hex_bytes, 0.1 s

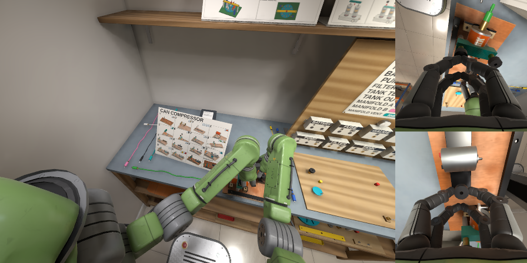R 322 677 315, 0 100 0, -27 0 -96, 21, tips 19 -18 146, 18 19 146, -18 4 146, -18 -6 146. L 221 608 256, 26 97 1, 0 -1 100, 0, tips 18 4 145, 18 -5 145, -18 -5 145, -18 5 145. Base. Camera 750, 0 74 67, 100 0 0

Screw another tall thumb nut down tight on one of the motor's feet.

8027CF7FB803804A9EF39800800800800800800800800800800800800800800800800800800FFF800800800800800800800800800800800800800800800
